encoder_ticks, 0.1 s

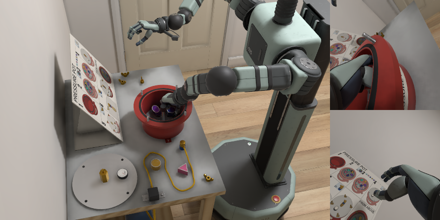R joints 114 75 36 125 -38 28 -97, 552 -251 257, 77 29 -57, 59 4 81, 35, tips 13 15 105, 20 63 105, 5 63 106, -8 34 55. L joints 107 11 44 110 16 21 -56, 442 -31 37, 2 0 -100, -59 80 -1, 44, tips 12 -11 104, 20 -67 105, 6 -68 106, -8 -34 55. Torso joints 713. Base. Camera 677 952 1101, -14 -67 -73, -98 21 0
3341,2905,2462,3472,1620,2369,948,35,13,15,105,20,63,105,5,63,106,-8,34,55,3262,2176,2554,3294,2225,2287,1408,44,12,-11,104,20,-67,105,6,-68,106,-8,-34,55,713,0,0,2048

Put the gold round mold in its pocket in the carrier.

3340,2905,2461,3472,1620,2369,947,36,13,15,105,20,63,105,5,63,106,-8,34,55,3274,2179,2557,3301,2231,2282,1415,45,13,-10,104,20,-69,105,5,-69,105,-8,-34,55,713,0,0,2048
